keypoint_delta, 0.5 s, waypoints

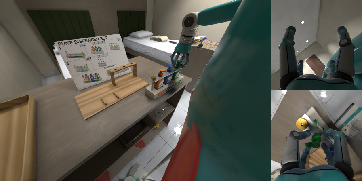R 263 251 532, 1 100 1, -75 1 -66, 43, tips 0 -28 123, 29 0 123, 0 29 123, -28 0 123. L -185 -282 -72, 81 -57 -12, -3 17 -98, 126, tips 0 73 123, 73 0 123, 0 -73 123, -73 0 123. Base. Head -52 41. Camera 1178, 0 66 75, 100 0 0

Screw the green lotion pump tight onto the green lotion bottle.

R500503500474499477525499524t500515498i484500498m500485498r516500499 L499500500502500500501500500 B500500500 E501500
